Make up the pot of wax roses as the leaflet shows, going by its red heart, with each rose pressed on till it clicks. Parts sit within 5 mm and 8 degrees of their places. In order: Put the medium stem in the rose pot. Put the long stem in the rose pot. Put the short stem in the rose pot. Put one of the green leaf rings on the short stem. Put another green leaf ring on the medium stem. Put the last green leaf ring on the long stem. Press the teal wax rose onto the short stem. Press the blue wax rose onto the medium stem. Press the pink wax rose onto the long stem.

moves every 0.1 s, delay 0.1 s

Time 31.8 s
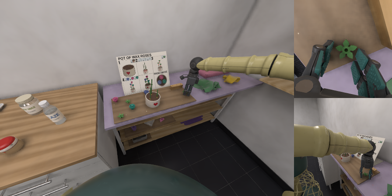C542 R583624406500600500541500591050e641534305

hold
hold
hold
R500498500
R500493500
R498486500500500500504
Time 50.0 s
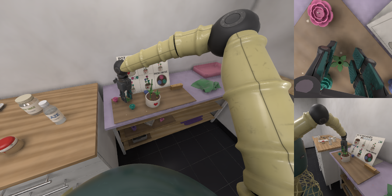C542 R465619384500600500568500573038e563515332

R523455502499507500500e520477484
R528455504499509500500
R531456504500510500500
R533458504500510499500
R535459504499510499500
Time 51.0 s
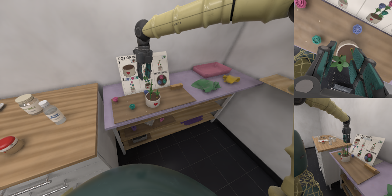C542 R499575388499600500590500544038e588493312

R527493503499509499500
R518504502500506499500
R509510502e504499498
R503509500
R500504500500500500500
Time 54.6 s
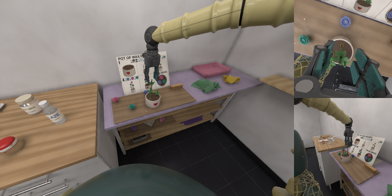C542 R508581390500600500594500534047e594495311

R482483484500493500500
R474499477500490500500e490494498
R470514473500488500500e488497502
R468525471500488500500e487502506
R470531473500488500500e487506510
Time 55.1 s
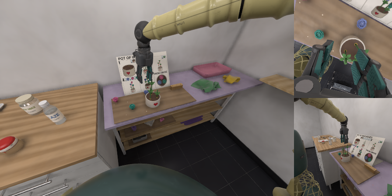C542 R496579379500600501587500549051e590491309

R473535476499489500500e487508512
R475538478499490501500
R477540479500491501500
R480541481500492500500
R486537486500494500500
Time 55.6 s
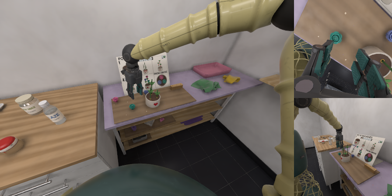C542 R482599367500600500576500565051e582495315

R490532491
R495523495500498501500
R498514498
hold
R500502499
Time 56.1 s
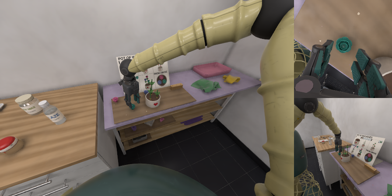C542 R478612363500600500573500569051e578500321

R500500500
hold
R500500500
R500505499
R500510498
R500516498
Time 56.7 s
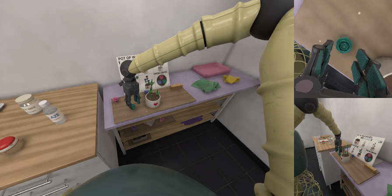C542 R478614363500600500573500569051e578501321

R500519499e493504504
R500516500e494504504
R500511500
hold
hold
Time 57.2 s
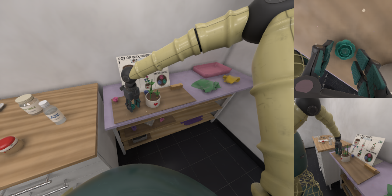C542 R478621363500600500573500569051e576503323

hold
R499500500500500500473
hold
hold
hold
hold
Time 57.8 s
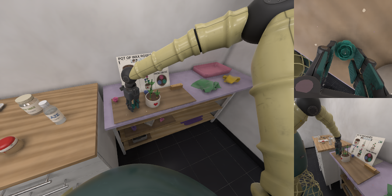C542 R478621363500600500573500569038e575504324

hold
R500496500
R500490500
R503480499
R506467498500499500500
R513458497500497500500
R521455495500494500500
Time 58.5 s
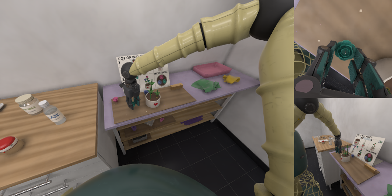C542 R480613362500600500572500569038e579500320

R529456496500492500500
R535459497499490500500
R539464500499489499500e539494479
R541469504499488499500e538498480
R543473509499487500500
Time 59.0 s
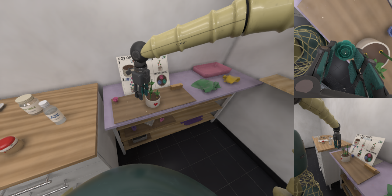C542 R495591361499600501561500579038e598495309

R545477516500486500500
R545484523500485499500
R542492529500485499500
R535503531500487499500
R526514527500490500500
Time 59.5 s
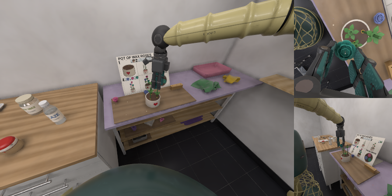C542 R516580368499600500541500591038e617500303

R516518518500493500500
R506516509
R501510503
hold
R500501500
